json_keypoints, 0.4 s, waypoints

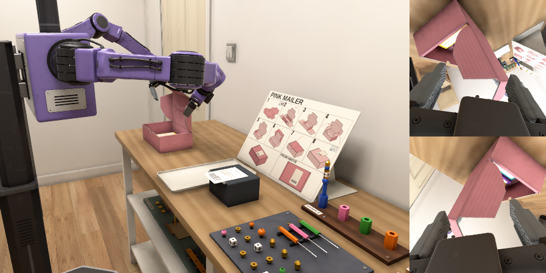R 542 -40 203, 6 76 -64, -76 -38 -52, 94. L 569 278 207, -8 -75 -65, 68 -52 52, 94. Base. Camera -116 -1159 474, 51 80 -30, 84 -54 0
{"right": {"points": [535.6, -131.4, 279.9, 585.8, -17.8, 232.8, 499.0, -61.4, 173.1]}, "left": {"points": [578.0, 368.5, 284.9, 607.3, 248.3, 236.4, 530.3, 307.7, 176.9]}, "base": [0.0, 0.0, 0.000]}

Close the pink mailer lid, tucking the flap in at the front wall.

{"right": {"points": [534.6, -132.3, 279.8, 584.8, -18.6, 232.8, 498.0, -62.2, 173.1]}, "left": {"points": [575.9, 362.9, 280.6, 606.8, 242.7, 233.2, 528.5, 300.1, 173.6]}}
